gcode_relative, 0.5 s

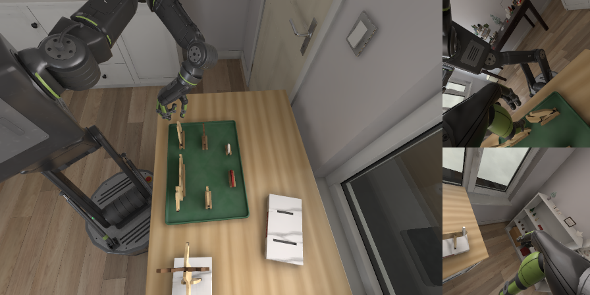R 578 -115 320, 0 0 -100, 100 0 0, 96, tips 15 -12 123, 21 106 124, 4 106 125, -13 107 122, -28 104 102. L 147 389 167, 22 -15 -97, 57 82 0, 28, tips 15 -25 124, 23 -68 125, 6 -68 125, -10 -40 66, -21 -39 60. Base. Camera 561 214 720, -35 33 -88, 65 76 3

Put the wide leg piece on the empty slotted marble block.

T2 G91 G1 X1.4 Y1.1 Z-23.1 A-0.1 B0.0 C-1.2 S18.8
T2 M100 (thumb) 0.4 -4.8 0.6
T2 M100 (index) 0.0 3.2 0.0
T2 M100 (middle) 0.0 4.2 -0.1
